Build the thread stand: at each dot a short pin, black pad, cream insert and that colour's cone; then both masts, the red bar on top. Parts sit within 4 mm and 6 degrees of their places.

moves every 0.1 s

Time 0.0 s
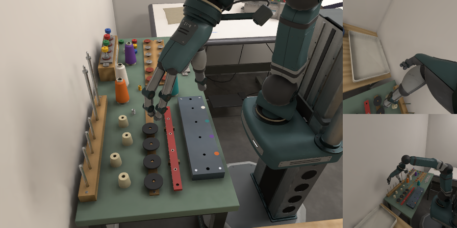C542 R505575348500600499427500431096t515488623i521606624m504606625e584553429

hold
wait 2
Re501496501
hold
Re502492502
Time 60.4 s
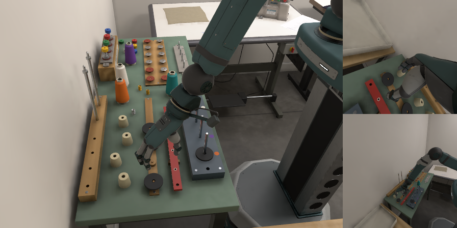C542 R493644366502600501412502453072t515503624i522590626m504591625e562520408

R485537491499499502500
R491526495
R495513498
R498505500
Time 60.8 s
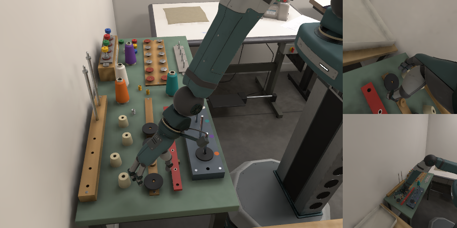C542 R488655363501600500412501452072t515503624i522590626m504591625e557531405

hold
hold
R501508500
R501515500
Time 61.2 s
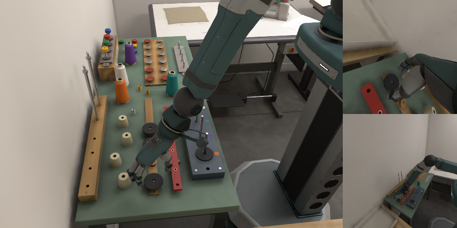C542 R488656363500600500412500452072t515503624i522590626m504591625e557532405

R501518500
R500515500
R500509500
R500503500
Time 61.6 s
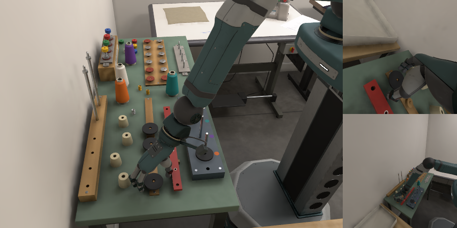C542 R489662363501600500412501452072t515503624i522590626m504591625e555537404

hold
hold
Rt502512500i500493500m500494500
Rt501511501i501496501m499497502
Rt500511501i502492500m499493499
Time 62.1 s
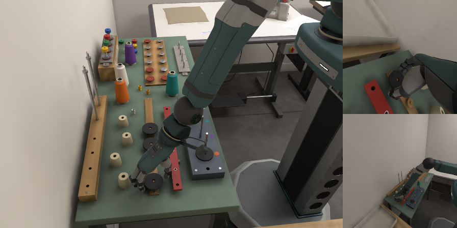C542 R489662363500600500412500452060t516511625i522586626m504587626e555537404

Rt500511500i502492500m499493499
Rt501511500m500493499
Rt501511500i500493500m500493499
Rt500511499i500493499m501493498
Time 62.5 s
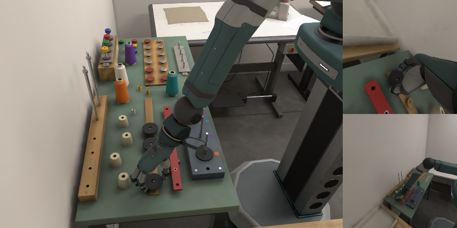C542 R489662363500600500412500452048t516517626i524580626m503581625e555537404

Rt499512499
Rt498512499m501494499
hold
hold
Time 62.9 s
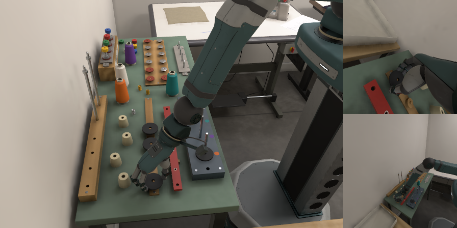C542 R489662363500600500412500452048t515517626i524579625m504581625e555537404

Rt501512499i499495500m500494499
R500499501
R500492501
R502484502
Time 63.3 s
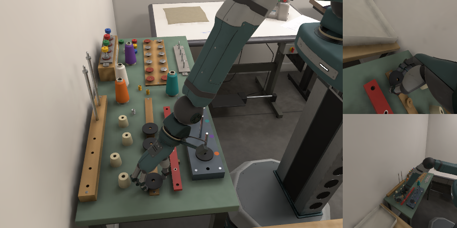C542 R489661363500600500412500452048t515517626i524579626m503581625e556536404

R508477509500501500500
R515473517
R522472525500502500500
R528473531500503499500
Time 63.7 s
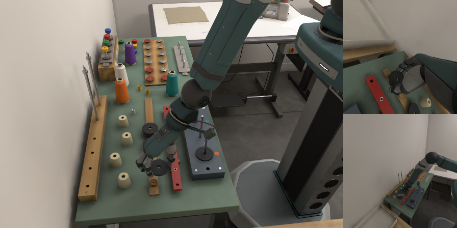C542 R494651369500600500411500453048t515517626i524579626m503581625e559524408

R531474535500504499500
R531474536501504499500
R532474537501504499500
R532474537501504499500
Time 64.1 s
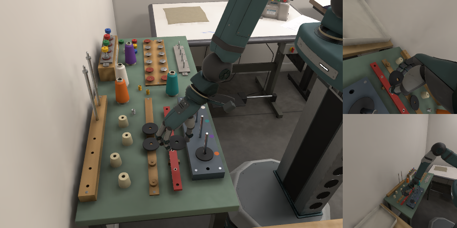C542 R507640384501600500409501458048t515517626i524579626m503581625e567508416

R533475537501505499500
R532476537501505499500
R530482536501505499500
R526490531501505499500
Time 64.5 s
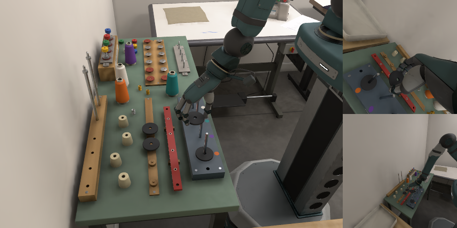C542 R520631398501600500407501465048t515517626i524579626m503581625e577496424

R517503521
R507511510500502499500
R502511503
hold
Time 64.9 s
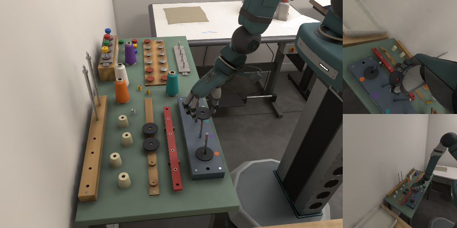C542 R525633404502600500405502468048t515517626i524579626m503581625e576496426

hold
hold
R499502501500501499500
R499504501499502498500
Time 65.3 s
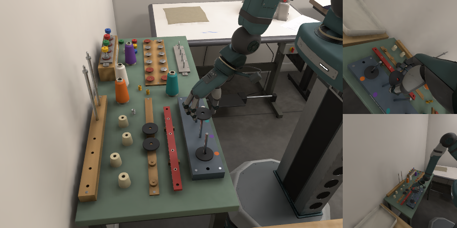C542 R525633404503600500405503468048t515517626i524579626m503581625e576496426

R499507501
R500510500
R500518500500500500500
R500524500
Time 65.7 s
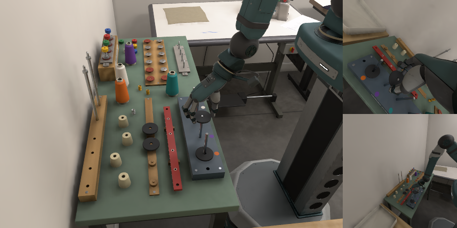C542 R525638404504600500405504470048t515517626i524579626m503581625e572500425

R499529500
R500531500
R500531500
R501530501
